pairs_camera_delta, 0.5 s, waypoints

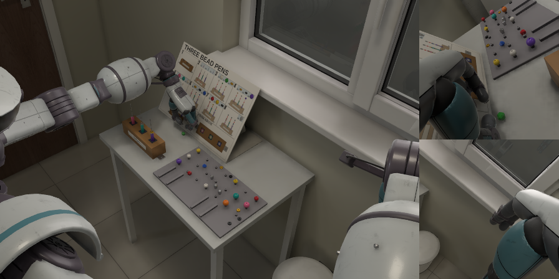R 344 142 810, -1 75 67, 64 -51 58, 119, tips 21 -14 152, 30 130 154, 6 130 155. L -97 -52 1644, 5 76 64, -72 -42 55, 11, tips 24 -36 133, 26 -80 135, 8 -55 93. Base. Camera 1823, 0 -74 -67

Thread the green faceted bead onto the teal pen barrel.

R: position x=+0 y=+0 z=+0 | L: position x=-1 y=+33 z=+24 rotation rx=+3.2 ry=+4.1 rz=-0.8 thumb thumb_x=+0 thumb_y=+0 thumb_z=+0 index index_x=+0 index_y=+0 index_z=+0 middle middle_x=+0 middle_y=+0 middle_z=+0 | base forward=+0 left=+0 turn_left=+0.0
